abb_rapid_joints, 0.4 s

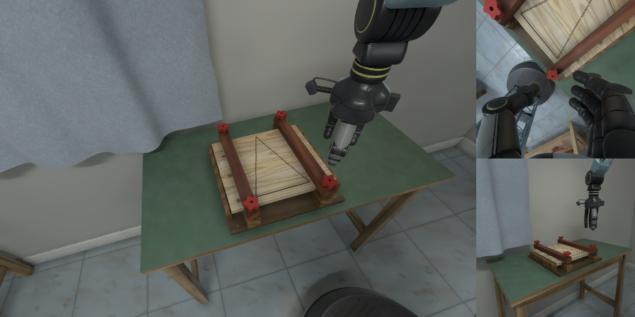R joints -48 22 -63 131 30 42 25, 513 -54 1008, 1 0 -100, 48 -88 0, 59, tips 0 -42 176, 30 40 178, 0 40 178, -30 40 178. Torso joints 503. Base. Camera 330 337 1385, 58 -34 -74, -56 -83 -5
MoveAbsJ [-48.1,21.8,-63.1,131.2,29.9,42.3,25.1], vmax, fine, tool0;
g_MoveTo 59.0;
Set_thumb [0.0,-41.8,175.7];
Set_index [30.3,40.1,178.0];
Set_middle [0.0,40.4,178.3];
Set_ring [-30.3,39.9,178.1];
Set_torso [503.2];
Set_base [0.0,0.0,0.0];

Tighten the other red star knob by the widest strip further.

MoveAbsJ [-48.6,21.8,-63.7,130.9,29.3,42.9,25.5], vmax, fine, tool0;
g_MoveTo 59.9;
Set_thumb [0.0,-42.5,175.7];
Set_index [30.3,40.6,178.0];
Set_middle [0.0,40.8,178.3];
Set_ring [-30.3,40.4,178.2];
